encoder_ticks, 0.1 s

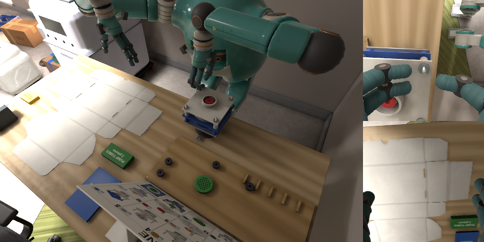R joints 116 77 -43 114 112 -115 -19, 439 -220 957, 0 0 -100, 0 100 0, 126, tips 0 -75 146, 12 74 147, -12 74 147. L joints 136 65 -71 130 115 -91 96, 360 93 893, 0 0 -100, -100 0 0, 27, tips 0 23 130, 12 -21 130, -12 -21 131. Torso joints 293. Base. Camera 882 392 1406, -51 -40 -77, -55 83 -7
3367,2925,1556,3344,3325,740,1833,126,0,-75,146,12,74,147,-12,74,147,3592,2792,1239,3524,3355,1012,3139,27,0,23,130,12,-21,130,-12,-21,131,293,0,0,2048

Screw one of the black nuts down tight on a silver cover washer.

3367,2925,1556,3344,3325,740,1833,126,0,-75,146,12,74,147,-12,74,147,3617,2793,1259,3499,3392,984,3129,27,0,24,130,12,-21,130,-12,-21,130,293,0,0,2048
